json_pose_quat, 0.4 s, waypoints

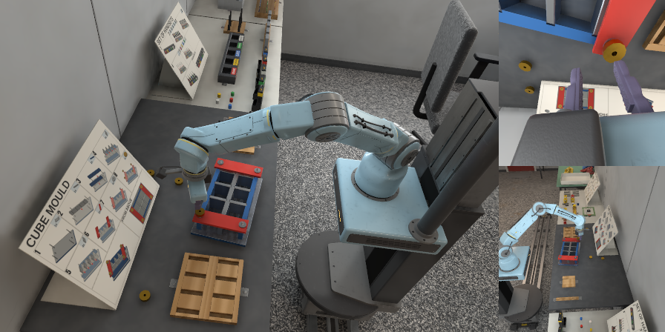R 647 205 120, 0 0 -100, -33 95 0, 38. Base. Camera 511 857 928, -1 -70 -71, -99 -8 10
{"arm": {"position": [0.647, 0.205, 0.120], "rotation": [0.000, -0.165, 0.986, -0.002], "gripper": 0.038}, "base": [0.000, 0.000, 0.000]}

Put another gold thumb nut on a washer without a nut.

{"arm": {"position": [0.685, 0.157, 0.117], "rotation": [0.001, -0.502, 0.865, -0.001]}}
